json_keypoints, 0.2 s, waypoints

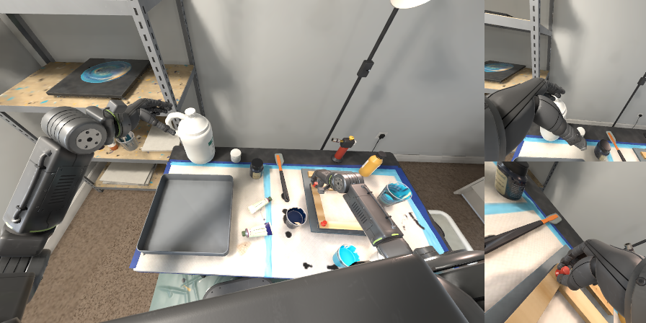R 459 -401 61, 1 0 -100, 100 -1 1, 6, tips 11 31 104, 20 48 105, 5 51 104, -9 35 49, -18 34 44. L 535 114 439, 16 -76 -63, -99 -12 -11, 81, tips 13 10 103, 18 -89 104, 3 -89 105, -11 -90 102, -24 -88 86. Base. Head -10 53. Camera 117 -6 754, 60 -11 -79, -18 -98 0
{"right": {"points": [457.1, -400.2, 181.1, 445.6, -400.6, 60.9, 471.4, -401.0, 61.2], "thumb": [11.0, 30.8, 103.8], "index": [19.8, 47.8, 104.8], "middle": [5.3, 50.8, 103.6], "ring": [-8.7, 35.1, 48.7], "little": [-18.0, 34.1, 44.2]}, "left": {"points": [515.6, 205.9, 513.7, 485.6, 108.4, 432.9, 584.8, 120.3, 444.3], "thumb": [12.6, 10.3, 103.3], "index": [17.8, -89.0, 104.3], "middle": [3.3, -89.5, 105.3], "ring": [-10.6, -90.1, 102.1], "little": [-23.7, -87.9, 85.8]}, "base": [0.0, 0.0, 0.000], "head": [-0.181, 0.919]}

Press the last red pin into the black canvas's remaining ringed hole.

{"right": {"points": [457.3, -400.7, 176.9, 442.8, -400.7, 56.9, 471.9, -401.1, 57.0], "thumb": [11.0, 28.8, 103.8], "index": [19.8, 49.8, 104.8], "middle": [5.3, 52.8, 103.6], "ring": [-8.7, 35.2, 47.6], "little": [-17.9, 34.2, 43.2]}, "left": {"points": [516.7, 204.9, 513.7, 486.6, 107.5, 432.8, 585.9, 119.4, 444.2]}, "base": [-0.1, -0.1, 0.000]}
